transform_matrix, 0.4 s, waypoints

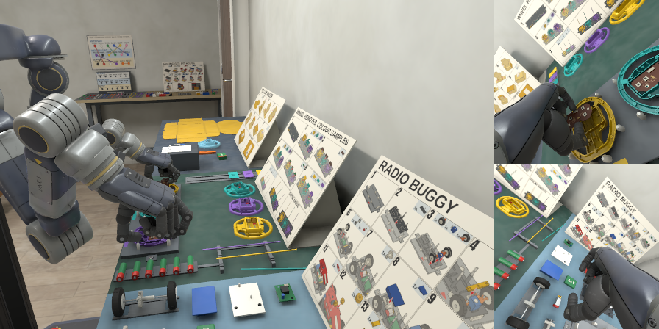R 421 -412 165, 0 0 -100, 100 0 0, 28, tips 16 17 107, 16 76 108, 6 44 74, -10 40 66, -21 39 60. L 394 141 34, 14 14 -98, -99 2 -14, 12, tips 17 -28 106, 17 -66 107, 6 -45 63, -10 -43 56, -22 -42 51. Base. Camera 492 -911 473, 15 93 -34, 99 -17 -2
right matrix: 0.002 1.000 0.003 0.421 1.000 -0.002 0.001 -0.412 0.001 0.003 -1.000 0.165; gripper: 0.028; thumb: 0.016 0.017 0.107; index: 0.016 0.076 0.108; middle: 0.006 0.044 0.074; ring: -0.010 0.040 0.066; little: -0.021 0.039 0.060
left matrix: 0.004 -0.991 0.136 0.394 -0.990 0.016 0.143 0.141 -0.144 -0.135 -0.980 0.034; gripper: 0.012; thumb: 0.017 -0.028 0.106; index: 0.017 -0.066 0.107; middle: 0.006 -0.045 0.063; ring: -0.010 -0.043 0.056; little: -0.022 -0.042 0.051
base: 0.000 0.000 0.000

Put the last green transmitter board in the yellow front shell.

right matrix: 0.002 1.000 0.003 0.422 1.000 -0.002 0.001 -0.412 0.001 0.003 -1.000 0.165; thumb: 0.016 0.017 0.106; index: 0.016 0.077 0.108; middle: 0.006 0.044 0.073; ring: -0.010 0.040 0.065
left matrix: 0.004 -0.991 0.137 0.386 -0.988 0.017 0.152 0.135 -0.153 -0.136 -0.979 0.029; gripper: 0.000; thumb: 0.017 -0.033 0.104; index: 0.019 -0.059 0.105; middle: 0.006 -0.045 0.062; little: -0.021 -0.041 0.051
